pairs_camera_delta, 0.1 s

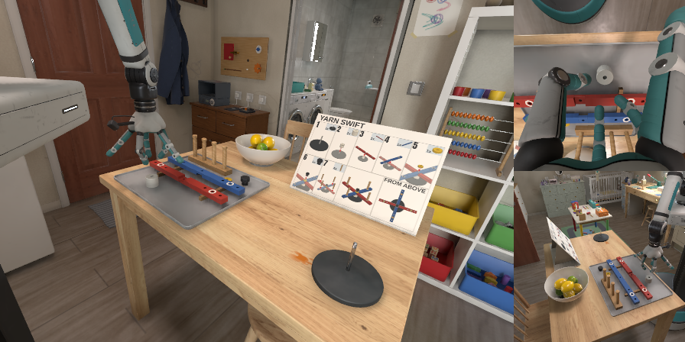R -345 -46 806, -7 91 40, 7 -40 91, 52, tips 0 -34 146, 112 -36 130, 20 29 147, -20 27 146, -112 -36 130. Base. Camera 1175, 8 -91 -40

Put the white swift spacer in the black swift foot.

position x=-1 y=+6 z=+4 rotation rx=-0.1 ry=-0.1 rz=+0.1 grip=+1 thumb thumb_x=+0 thumb_y=+0 thumb_z=+0 index index_x=+2 index_y=-1 index_z=-2 middle middle_x=+0 middle_y=-1 middle_z=+0 ring ring_x=+0 ring_y=+0 ring_z=+0 little little_x=-2 little_y=-1 little_z=-2 | base forward=+0 left=+0 turn_left=+0.0
